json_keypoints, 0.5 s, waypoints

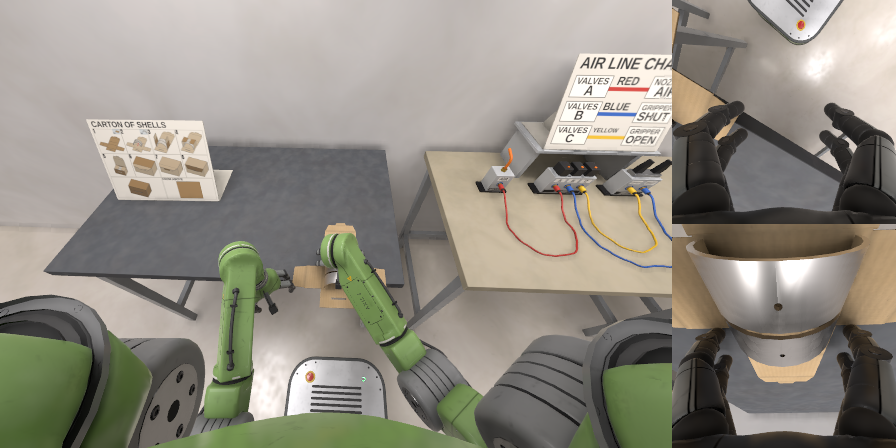R 455 2 20, 39 0 -92, 0 100 0, 126, tips 18 -74 146, 18 74 146, -18 74 146, -18 -74 147. L 326 203 25, 9 -2 -100, -57 82 -6, 89, tips 18 53 147, 18 -52 146, -18 -53 147, -18 53 147. Base. Head 2 54. Camera 104 3 704, 59 2 -81, 4 -100 0
{"right": {"points": [407.9, 2.2, 130.1, 454.7, -71.0, 19.7, 454.8, 75.1, 19.6], "thumb": [18.3, -73.8, 146.4], "index": [18.4, 74.1, 146.3], "middle": [-18.4, 73.7, 146.3], "ring": [-18.4, -73.8, 146.6]}, "left": {"points": [315.9, 205.4, 144.8, 295.0, 247.7, 21.8, 357.2, 158.6, 28.7], "thumb": [18.5, 52.7, 146.7], "index": [18.4, -52.2, 146.2], "middle": [-18.4, -52.8, 146.7], "ring": [-18.4, 53.0, 146.5]}, "base": [0.0, 0.0, 0.000], "head": [0.037, 0.944]}

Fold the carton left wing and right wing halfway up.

{"right": {"points": [424.8, -37.3, 189.6, 452.2, -102.9, 72.2, 472.6, 28.6, 79.2], "thumb": [18.4, -62.3, 146.8], "index": [18.4, 62.5, 146.7], "middle": [-18.4, 62.0, 146.5], "ring": [-18.4, -63.1, 146.7]}, "left": {"points": [316.1, 206.0, 145.4, 295.2, 248.4, 22.3, 357.5, 159.2, 29.3], "thumb": [18.5, 52.8, 146.7], "index": [18.4, -52.6, 146.2], "middle": [-18.4, -53.4, 146.1], "ring": [-18.4, 53.4, 146.5]}, "base": [0.1, 0.2, 0.000]}
